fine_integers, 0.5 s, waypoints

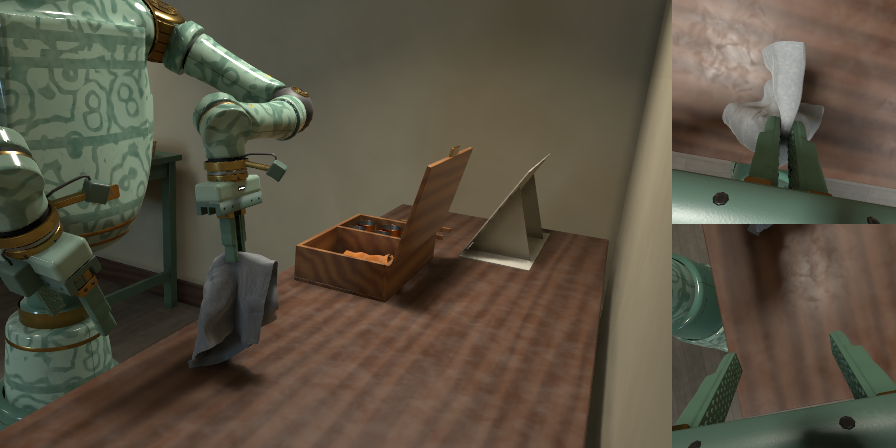R 354 -236 197, -1 44 -90, 100 -1 -2, 78. L 379 47 202, 15 -1 -99, 0 -100 1, 9. Base. Camera 903 -681 516, -41 87 -28, 89 45 7
35363,-23618,19747,-19769,-19525,-4319,7843,37920,4691,20151,31255,-20,2307,898,0,0,0

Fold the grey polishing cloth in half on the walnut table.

35372,-23621,19748,-19765,-19523,-4318,7843,42869,4835,15231,31022,1,3883,469,5,-3,1
